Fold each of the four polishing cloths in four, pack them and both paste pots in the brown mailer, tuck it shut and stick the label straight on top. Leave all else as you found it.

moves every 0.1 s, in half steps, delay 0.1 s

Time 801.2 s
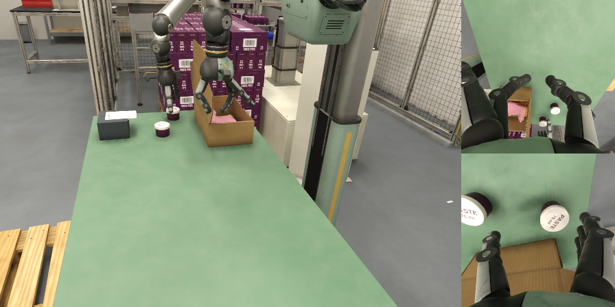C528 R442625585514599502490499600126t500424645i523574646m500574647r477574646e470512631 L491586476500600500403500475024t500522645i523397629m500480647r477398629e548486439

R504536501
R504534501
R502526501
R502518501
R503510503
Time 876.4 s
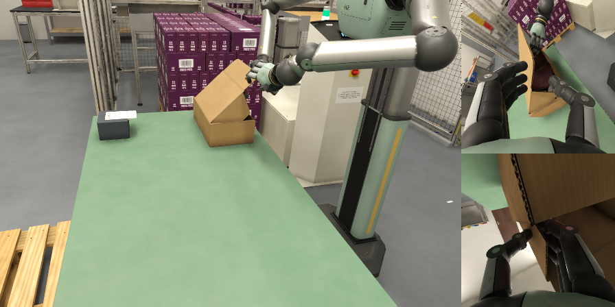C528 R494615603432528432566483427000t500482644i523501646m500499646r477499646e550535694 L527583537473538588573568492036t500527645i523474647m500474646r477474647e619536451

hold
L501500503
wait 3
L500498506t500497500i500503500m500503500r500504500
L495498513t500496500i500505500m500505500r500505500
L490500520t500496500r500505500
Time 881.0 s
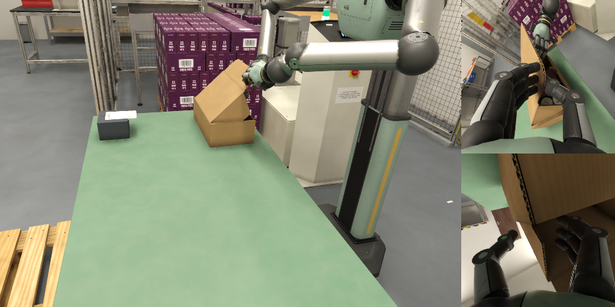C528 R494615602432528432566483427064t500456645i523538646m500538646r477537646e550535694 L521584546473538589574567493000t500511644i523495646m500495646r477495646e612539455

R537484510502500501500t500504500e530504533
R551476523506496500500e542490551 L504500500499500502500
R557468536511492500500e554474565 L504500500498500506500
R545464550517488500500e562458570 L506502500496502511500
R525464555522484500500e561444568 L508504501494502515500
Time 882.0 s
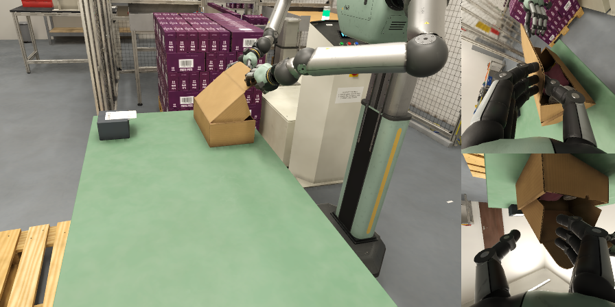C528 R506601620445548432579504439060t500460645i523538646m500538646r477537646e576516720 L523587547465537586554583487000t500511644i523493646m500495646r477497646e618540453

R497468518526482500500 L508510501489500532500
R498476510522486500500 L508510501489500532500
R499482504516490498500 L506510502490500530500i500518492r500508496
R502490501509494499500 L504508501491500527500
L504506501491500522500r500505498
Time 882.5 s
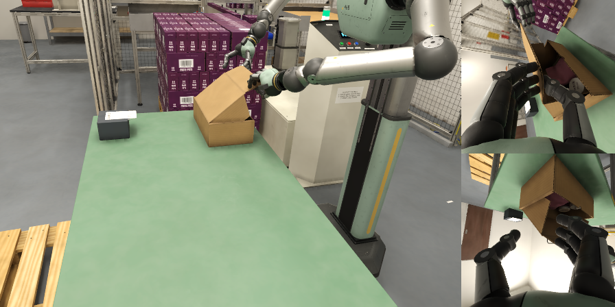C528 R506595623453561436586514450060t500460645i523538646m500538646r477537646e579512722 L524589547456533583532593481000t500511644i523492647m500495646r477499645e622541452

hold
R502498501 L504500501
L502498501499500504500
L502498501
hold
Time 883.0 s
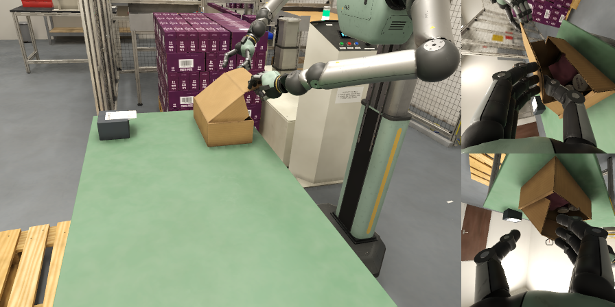C528 R506595623454562436586514451060t500460645i523538646m500538646r477537646e579512722 L525591547453531583523595478000t500511644i523492647m500495646r477499645e624542452

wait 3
R504500501
hold
hold
R502498501
Li500519491r500504498
R500494500503498497500t500497500i500504500m500504500r500504500
R494484498507494494500t500493500i500507500m500507500r500508500
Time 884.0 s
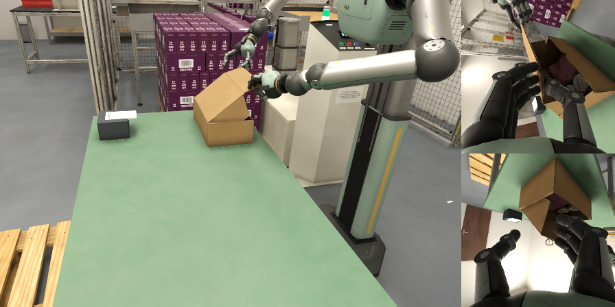C528 R506595624454562436586514452060t500460645i523538646m500538646r477537646e579512722 L525590547453530583523595478000t500511644i523492646m500495646r477499645e624542452

R490474494512488492500t500491500i500509500m500509500r500510500
R485466490520482488500
R483464489523478486500
R481466488524478484500
R484472485525478482500 Lt500475485r500503498
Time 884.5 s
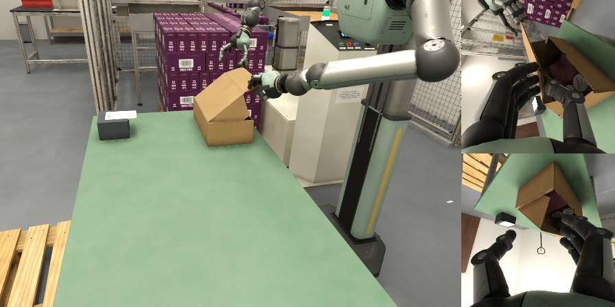C528 R502588622470575441594511467077t500452645i523547646m500547646r477547646e569508717 L525590547452530583523595478000t500511644i523492646m500495646r477499645e624542452

R486476481524478484500
R487480473524478484500e421462434
R490484461524478484500
R492486449524478484500 L503500499497500503500
R498488441524478484500 L504500500495500507500
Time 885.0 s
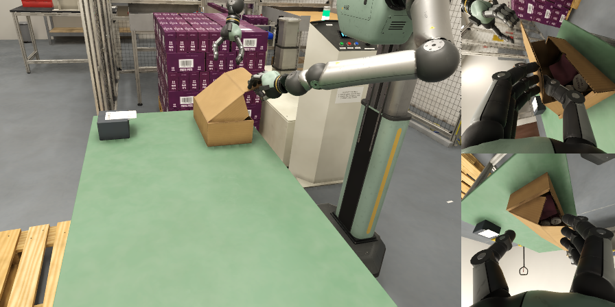C528 R498583615494589456599501488078t500451645i523547646m500547646r477547646e549499699 L525591547452530583523595478000t500511644i523492646m500495646r477499645e624542452

R500490435526478484500 L504504501495500513500r500503499
R501492434525480486500 L506506502494500521500
R503498432523480486500 L508508501492500525500
R505502433522478483500 L507508503490500524500
R506512431524478484500 L504508501490500524500
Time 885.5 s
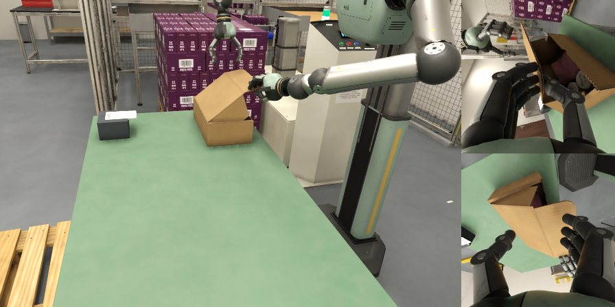C528 R498581600512596476599489505078t500451645i523547646m500547646r477547646e535493674 L525592547449527582511596475000t500511644i523492646m500495646r477499645e626544452

R506524425523478486500e477494327 L504508501492500525500
R512536423523478486500e495498315 L504508501492498525500i500520491r500502500
R515542424523478486500e513518307 L504508501492498525500
R520540435520482488500 L504506501494500521500
R519536454512488492500 L502504501494500515500
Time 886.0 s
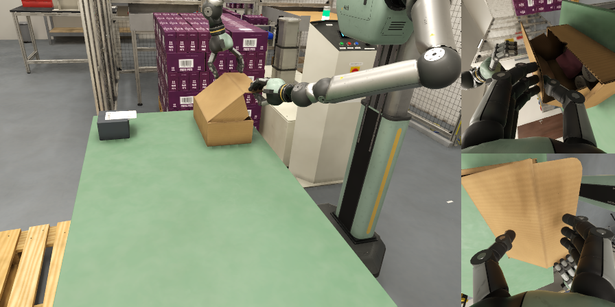C528 R500590578531595503593469522078t500451645i523547646m500547646r477547646e532494619 L526595547443519580490595470000t500511644i523492646m500495646r477499646e628547454

R514526475506494496500 L503502503494498510500
hold
hold
R502500505 L500498504
hold
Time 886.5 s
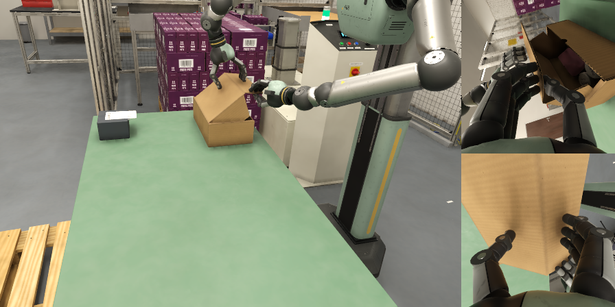C528 R502594573533594509591466524078t500451645i523547646m500547646r477547646e535498611 L526596547442518579485594468000t500511644i523491646m500495646r477499646e628548454

hold
hold
hold
R505498509 L501496503
hold
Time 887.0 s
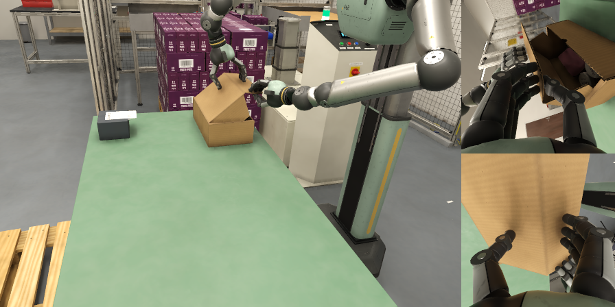C528 R502594573533594509591466524078t500451645i523547646m500547646r477547646e535499611 L526596547442518579485594468000t500511644i523491646m500495646r477499646e628548454

hold
L501498503
hold
L501498503499500504500
R502500505499498504500 L501500503497500507500
R501502507498496506500 L501502503495500513500
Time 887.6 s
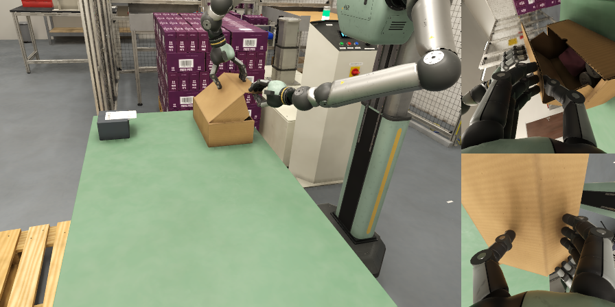C528 R502594574532594509591467524078t500451645i523547646m500547646r477547646e534498612 L525596547442517579483593468000t500511644i523491646m500495646r477499646e628548454

R503504508498498510500 L500506504492500520500
R506506507497500514500 L500510504491500527500
R509506506496500516500 L501512503491500529500
R507504505493500517500 L501512503490500530500t500474484i500521490r500501499
R505504504493500517500 L499512502489500532500e491516512
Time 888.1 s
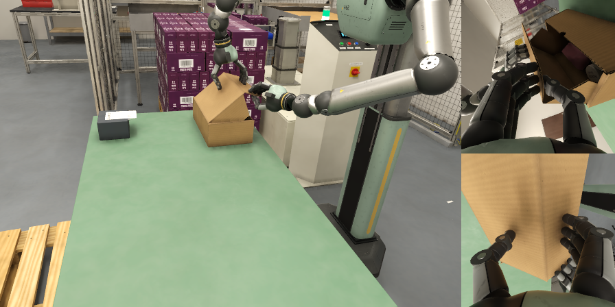C528 R502597575522597507594477526078t500451645i523547646m500547646r477547646e532496621 L525598547439510579466586463000t500511644i523491646m500495646r477499646e629551456

R506506502495500517500 L497512501488498534500e488516514
R507508503495500517500 L496512500489498532500
R507508503495500517500 L496512500491500533500
R505508504495500517500 L496510500491500533500
R505506504493500517500 L495508502490498530500
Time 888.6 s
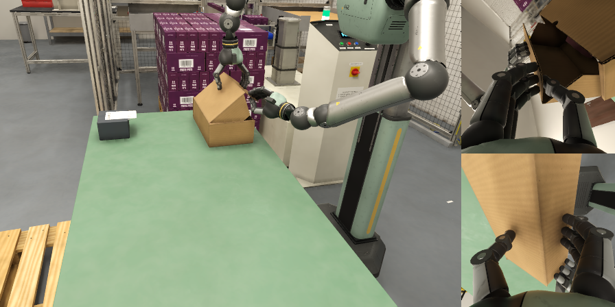C528 R503599575506600502596494527078t500451645i523547646m500547646r477548646e530494632 L524602547438498579443570457000t500511644i523492646m500495646r477498646e627556460

R506506502494500515500 L495508502491498529500
R506506502495500513500 L496506500493500523500
R505504504496500509500 L497504501494500519500
R503502503498500506500 L497502501495498513500
hold
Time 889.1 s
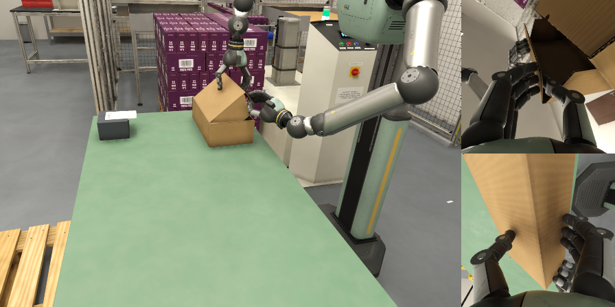C528 R504601575494600498596506527078t500451645i523547646m500547646r477548646e529494638 L523604546439489579430554454000t500511644i523491646m500495646r477498646e624561464

Lt500475485i500522489r500501500
L501498503
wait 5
R501498503
hold
hold
R504500501
R504502501
R505504504500498500500
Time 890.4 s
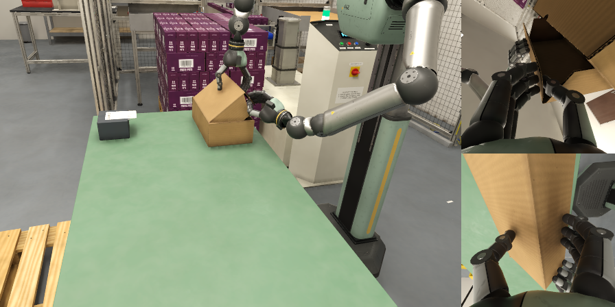C528 R504601575494600498596507527078t500451645i523547646m500547646r477548646e529494638 L522604546439489579430553453000t500511644i523491646m500495646r477498646e624561464

R505504504
R505504504500496500500
R505506504 Lr500500501
hold
R503502503500500500500t500501501
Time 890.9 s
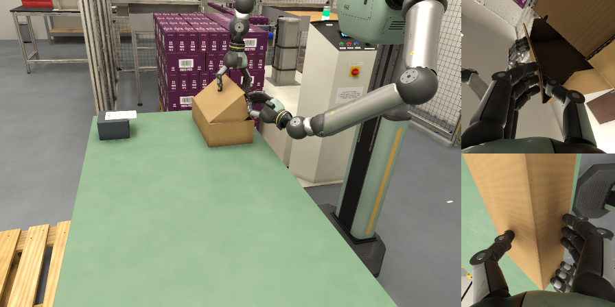C528 R504602575493600498595507530080t500450644i523547646m500547646r477548646e529495638 L522604546439489579430554453000t500511644i523491646m500495646r477498647e624561464

hold
Rt500502501 Lr500501499
hold
Lt500480489i500517492m500509496
Rt500503500 Lt500493497i500506498m500503499
L503494503t500501500i500500501m500499500r500500501
R503502503 L505492504i500499500r500499501
Ri500500501m500500501 L507494503m500499500r500498501
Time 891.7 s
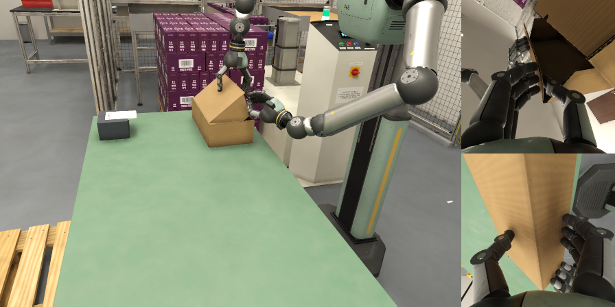C528 R504602575493600498595508530080t500449645i523547646m500547646r477548646e529495638 L523604546439489579430553453000t500513644i523491647m500495646r477498647e624561464

Rt500504501 L509496495t500499499i500499499m500498500r500498500
Rr500499501 L510496485499500502500t500501499i500497500m500496500r500496500
Rr500498501 L514496471t500503499i500495500m500492500r500493500
Rt500503500i500499500m500499500 L516498461t500504499i500496500m500492500r500490499
Rt500505500i500497500m500497500r500496500 L515500463t500504500r500491500
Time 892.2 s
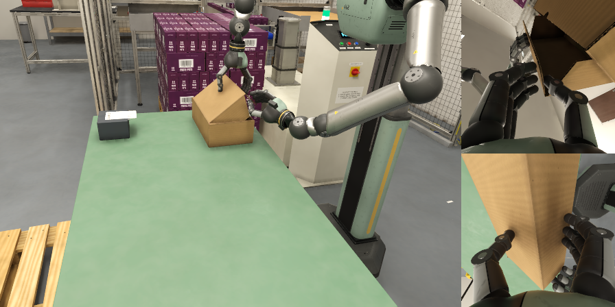C528 R504602575494600498595507530082t500450645i523550647m500550647r477550647e529495638 L524603543439489578429552452009t500518645i523487647m500491646r477494647e626559462

Rt500506500i500496500m500496500r500495500 L510500470t500502501
L506500485t500499501r500497500
Rr500496500 L501500496
Lt500497500
hold
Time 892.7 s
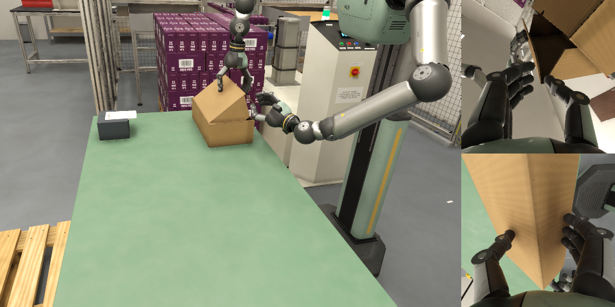C528 R505603575493600498595507530081t500450645i523549647m500549647r477549647e529495638 L527603536439489579429552452016t500519645i523485647m500485646r477485647e629558460

R501500503499500502500
R499502502499500508500
R497506501497500514500
R497506501493500517500
R496508500493502519500
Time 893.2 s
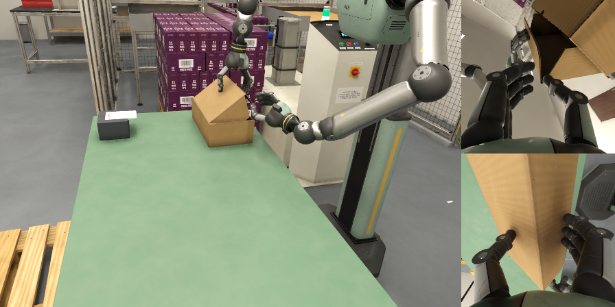C528 R504603575487599496594514530078t500453645i523549647m500549647r477549647e529495639 L527603536439489579429552452014t500517645i523485647m500485646r477485647e629558460

R496508500494502519500i500497500m500497500r500496500
R496508500494500519500i500497500m500496500r500496500
R496504500493500517500t500503499i500497500r500496500
R495504502494500515500t500503499r500496500
Rt500504499i500498500m500497500r500496500
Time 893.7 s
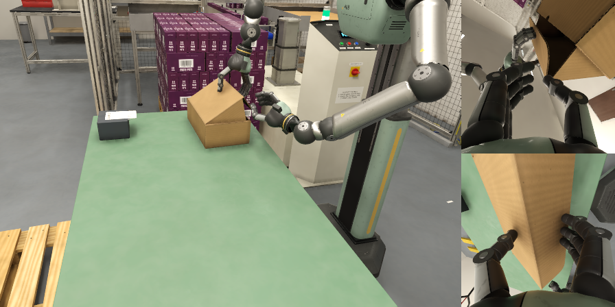C528 R503605574472595491591530529073t500455645i523545647m500546646r477546646e529496642 L526603536439489579429552452014t500517645i523485647m500485646r477485647e629558460

R501500503499500504500t500505500i500496500m500496500r500494500
Ri500496500m500495500r500494500
Ri500496500r500494500
R499500502t500505500r500494500
Li500499500m500499501r500499500
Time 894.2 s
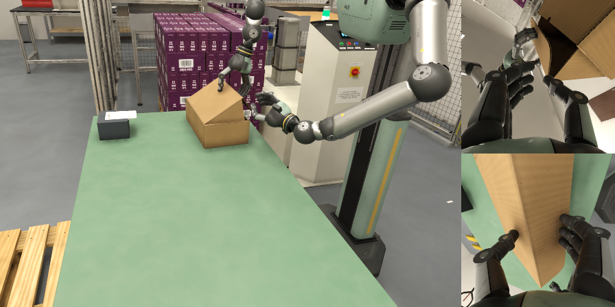C528 R502605574469595490590532528068t500457645i523543647m500543646r477544646e529496643 L527603536439489579429552452014t500517645i523485647m500485646r477485647e629558460

L499496497495504502500t500504500i500496500m500496501r500495500
L495494491490508504500t500507500i500492500m500492500r500492500
Rt500505500i500497500m500496500r500494500 L489494485483512510500t500510500i500490500m500490500r500489500
L486492481477516514500t500512500i500488500m500488500r500489500
L483490478474520516500t500513500i500488500m500488500r500488500
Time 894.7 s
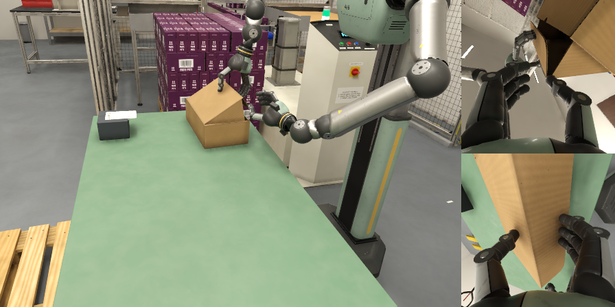C528 R502605574469595490590533528067t500458645i523542647m500542647r477543647e529496643 L525602533445493583423543453029t500524645i523477647m500477647r477476647e626555459

L481490477473520515500t500513500i500488500m500488500r500488500
L480492479473520515500t500513500i500488500m500488500r500488500
L482492480473520515500t500513500i500488500m500488500r500488500
L481492484473520515500t500513500i500488500m500488500r500488500
L477492487473520515500t500513500i500488500m500488500r500488500
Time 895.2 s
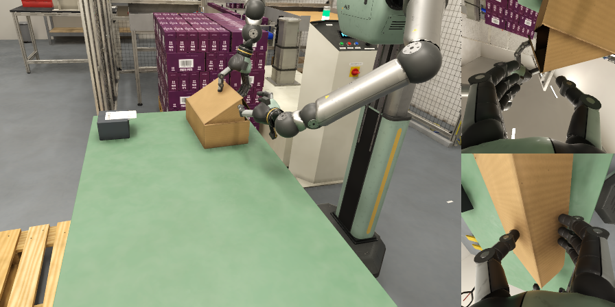C528 R502605574469595490590533528065t500459645i523541647m500542647r477542647e529496643 L519601527463510592409517461068t500544645i523457647m500457647r477457647e614542456

Rt500506500i500497500m500496500r500494500 L477492488473520515500t500513500i500488500m500488500r500488500
L476494490473520515500t500513500i500488500m500488500r500488500
L474496494473520515500t500513500i500488500m500488500r500488500
L474496496473520515500t500512499i500488499m500489499r500489499
L473496498473520515500t500511499i500489499m500489499r500489499
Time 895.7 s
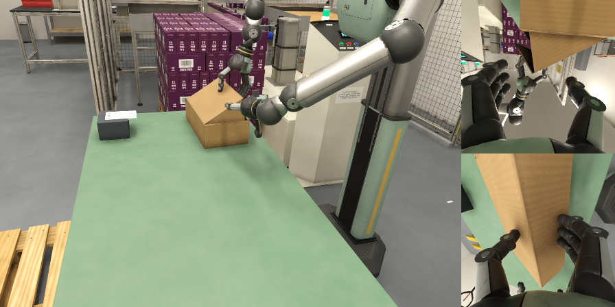C528 R502605574469595490590533528063t500459645i523540647m500541647r477542647e529496643 L512600524477530593403495477104t500561646i523439647m500439647r477439647e600531458

L471496497473520515500t500509500
L470498499473520515500t500507500m500496500r500496500
L468496500472520517500t500503500i500499500
L470498501473520515500
L468498500473520515500
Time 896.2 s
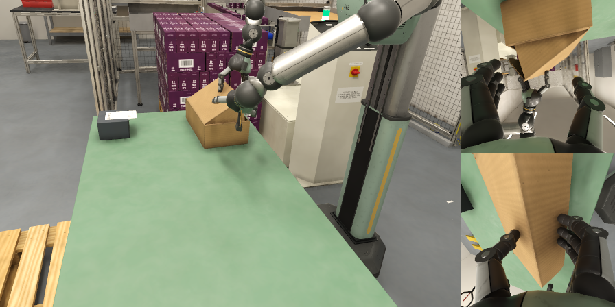C528 R502605574469595490590533528063t500460645i523540647m500540647r477541647e529496643 L505600523487548587402479497120t500570645i523432646m500432647r477432646e589522464

L470500501473518515500
L469498503472520517500
L471498503473520515500
L471498503473518515500
L471500503472518517500
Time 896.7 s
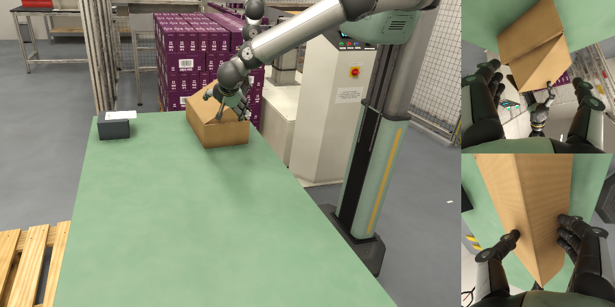C528 R502605574469595490590533528063t500460645i523540647m500540647r477541647e529496643 L496601522494567574408468522120t500570645i523432646m500432647r477432646e576512475

L473502504473520515500
L474500507473520515500
Rt500506499i500498500m500497500r500494499 L475500507472520517500e471490545
L479502509473518515500e478494545
L478502511473518515500e477494547
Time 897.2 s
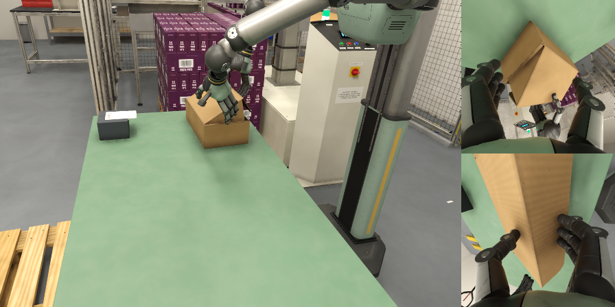C528 R502605574469595490590533528062t500460645i523539647m500540647r477540647e529496643 L488602523494583555420463547120t500570645i523432646m500432647r477432646e568505486

Ri500497500m500496500 L477502510472520517500e477496547
Rr500495500 L477504514472520517500e480498550
Rr500495500 L478506517473520515500e477500551
Rt500506500 L479508520473520515500e479500552
L478508522473518515500e482508551
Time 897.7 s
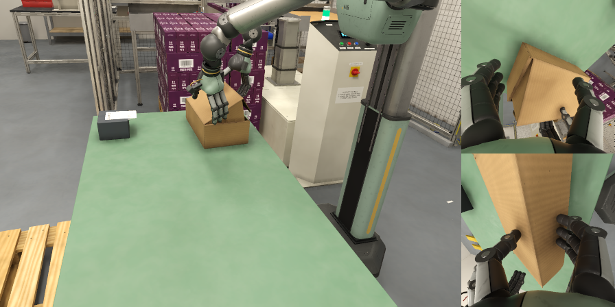C528 R502605574469595490590533528060t500461645i523538647m500539647r477539646e529496643 L480604527489594532438469572120t500570645i523432646m500432647r477432646e562502500

L478508522472518517500e485510548
Ri500497499m500496499r500494499 L480512522472520517500e485512548
Rt500505499 L479514526473520515500e483516553
Ri500498500r500494500 L481516527473520515500e485522554
Rr500496500 L481518527472520517500e490524552
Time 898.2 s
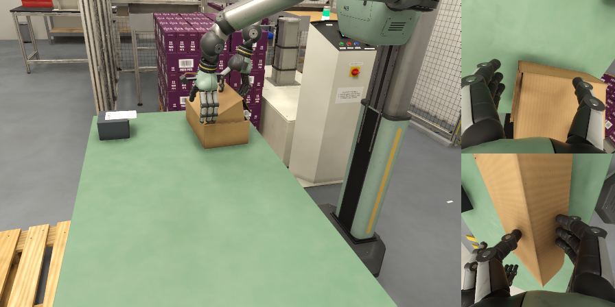C528 R502606574469595490590532528057t500462645i523536646m500537646r477538646e529497643 L474608532480597512454480587120t500570645i523432646m500432647r477432646e559504509

Rt500506499i500498500m500497500r500495500 L481518527474518517500e491530550
Rt500503500r500496500 L483526527474518516500e492540553
Rt500502500i500499500m500499500 L481532531473520515500e496550563
Rr500498500 L481544536473520515500e503564568
L482536534477516514500e504564564
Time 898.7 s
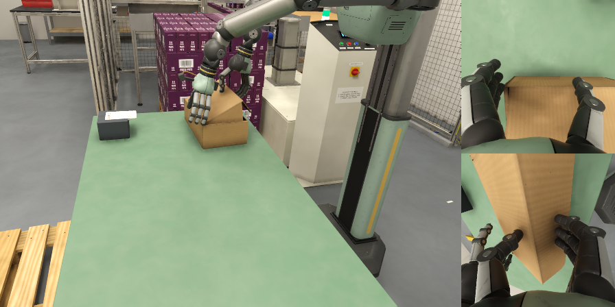C528 R502605575469595490590532528053t500465645i523535646m500536646r477537646e529497643 L468615540466594492473498596120t500570645i523432646m500432647r477432646e557512522

Rt500499500i500501500 L490534526482512512500e507558552
L496520511491508507500e506538533
Le502520516
L503498497499500502500
hold
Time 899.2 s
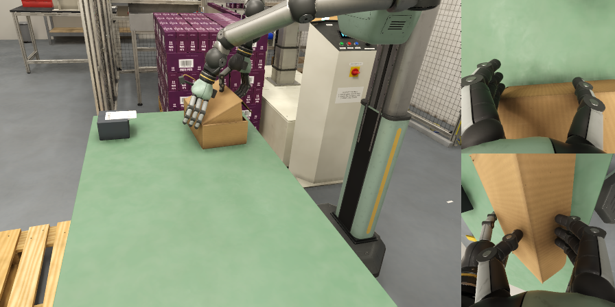C528 R502605575469595490590532528053t500465645i523536646m500536646r477537646e529496643 L465621544459590485481507598120t500570645i523432646m500432647r477432647e558522532

Rm500500501
Rr500499500 L506496500
R503500497 L510496502
R504502495t500498500 L514498501500502500500e500504489
R507502494m500501500 L517498500e500504483
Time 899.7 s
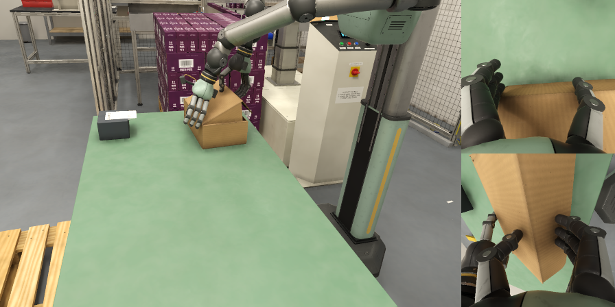C528 R502606574469595490590532528055t500464645i523536646m500536647r477537646e529497643 L465621545458590485481507598120t500570645i523432646m500432647r477432647e558521531

R507502494t500498500 L521500502500504500500e499502482
R507500494m500499499 L522498504e500500483
R506498496 L522498504501504498500t500500499e502500484
R504496495 L519500506501506498500e501504487
R504496495m500498500r500496500 L519500507e503506486
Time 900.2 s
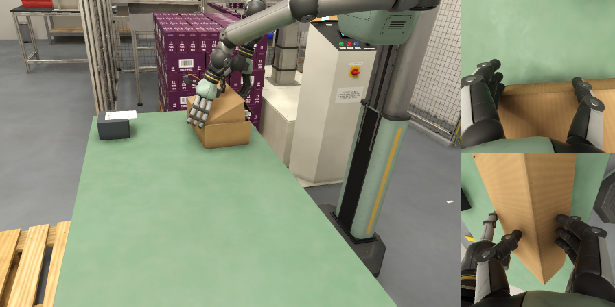C528 R504606574469595490590532529057t500463645i523537646m500538646r477538646e529497642 L468621545458590486482507598119t500569645i523432646m500432647r477432646e558520526

R504496495m500497500 L519500506e503506486
R504498495 L519500506500506500500e501504487
R504498495r500495500 L519500506e501504487
R504500495i500498500m500496500 L517500507501506498500t500503499e500506494
R503500497i500497500 L515500506
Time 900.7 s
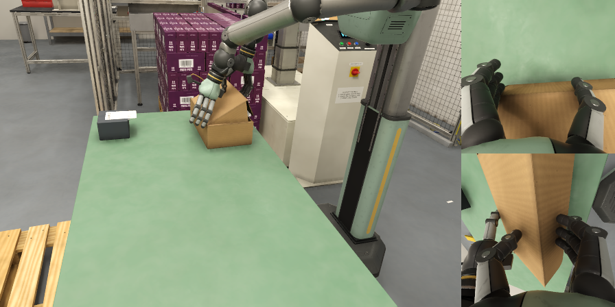C528 R505605573470595490590532528057t500463645i523538646m500538646r477538646e529496641 L471621546458590486484508598118t500568645i523432646m500432647r477432646e558520522

hold
Rr500495501
Rm500496501 Lt500503499
Ri500497500 Lt500504499
hold
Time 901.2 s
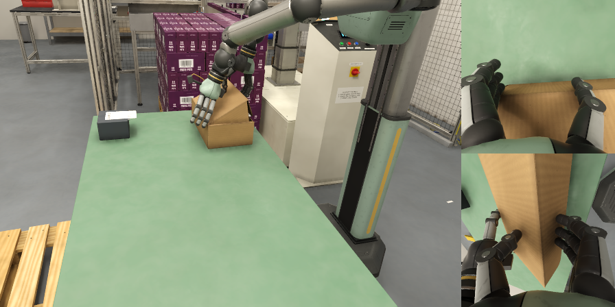C528 R505606572470595490590532529056t500463645i523537646m500537647r477536647e529497641 L472621546458590487485507599118t500568645i523432646m500432647r477432646e558520521

Ri500497501
Rr500496499 L509500504
Rm500497499 L511500504
L513500505
Ri500498499 L516500504
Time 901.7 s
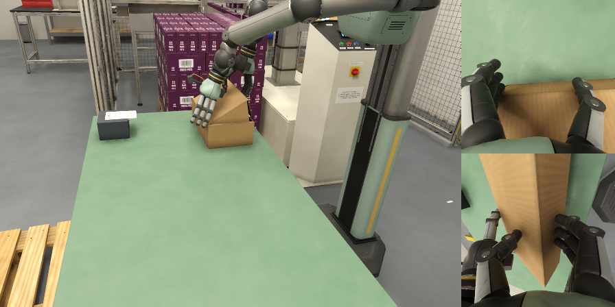C528 R505606572470595490590532529055t500463645i523536647m500536647r477535647e529497641 L472621546458590487485507599119t500569645i523432646m500432647r477432647e558520520

Rr500497499 L516500504
L513500505
hold
Rr500498500 Lt500503500
Rm500498500 Lr500499500
Ri500499500
R500502500
R500504500m500499500r500498500
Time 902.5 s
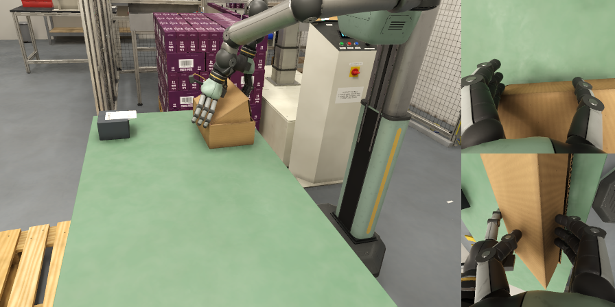C528 R505606572469595490590532528055t500463645i523536646m500536647r477536646e529497641 L473621546458590487485507599120t500570646i523432646m500432647r477432647e558520520

R502510501
R503514499 Lt500502498
R504516500
R504516500r500499500
R503516499i500499500
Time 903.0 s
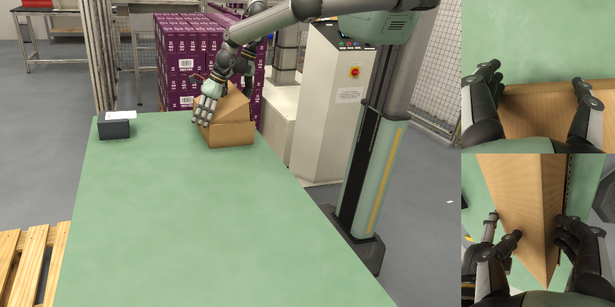C528 R506608573470595490590532528056t500463645i523536646m500536646r477536646e528498640 L473621546458590487485507599119t500569645i523432646m500432647r477432647e558520520

R502516501
R502514501m500499500
R502512501
R500508500
R500504500t500499501 L509500504t500504499r500501500
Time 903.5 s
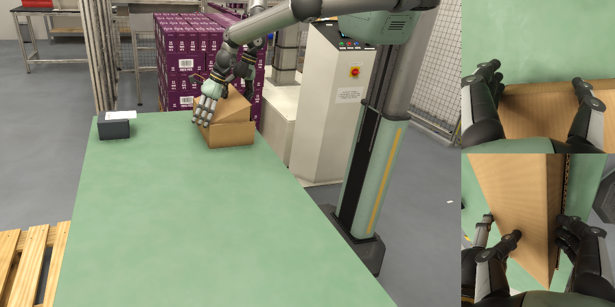C528 R507612573469595490590532528057t500462645i523537647m500537647r477537647e528501640 L473621546458590487485507599119t500569645i523432646m500432647r477432647e558520520

hold
hold
R500502500t500497500i500501500m500501500r500499500
R503502499t500493500i500505500m500504500r500504500 Lr500499500
R506504500t500488500i500510500m500509500r500509500
R508504501t500486500i500512500m500512500r500512500 Lt500502499
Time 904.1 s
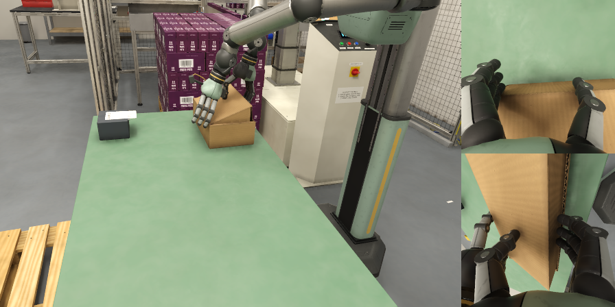C528 R507613573469595490590533528068t500456645i523542647m500541647r477541647e528502640 L473621547458590487485507599121t500571645i523432646m500432647r477432647e558520520

R509504504t500493500m500511500r500511500
R509504504t500498500i500503500m500504500r500504500
R510506502
R512508503m500498500r500498500 Lt500501500r500500499
R512510503i500499500 Lt500499500
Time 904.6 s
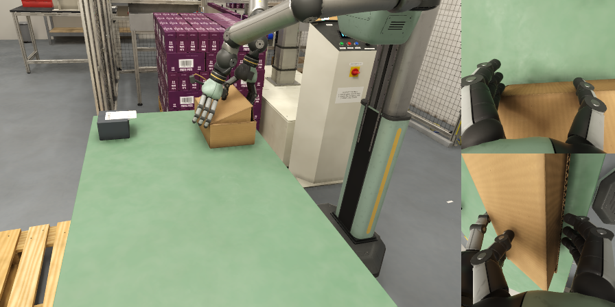C528 R508614573469594490590533528083t500449645i523549647m500550647r477550647e528502640 L474621547458590487486507599121t500571644i523432646m500432647r477432647e558519519

R512514503t500502500i500499500
R512518503t500504500 Lr500499500
R510518502t500505500
R508518501t500506500
R510520502t500507500
